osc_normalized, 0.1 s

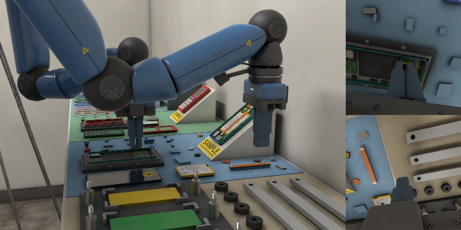R 569 -199 89, 0 0 -100, 0 -100 0, 0. L 338 22 36, 0 0 -100, 100 1 0, 6. Base. Camera 224 -891 314, 22 95 -22, 97 -23 0

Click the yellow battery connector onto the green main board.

[0.000, 0.000, 0.000, 0.000, 0.000, 0.000, 1.00, 0.001, 0.000, -0.010, 0.000, 0.000, 0.000, 1.00, 0.000, 0.000, 0.000]
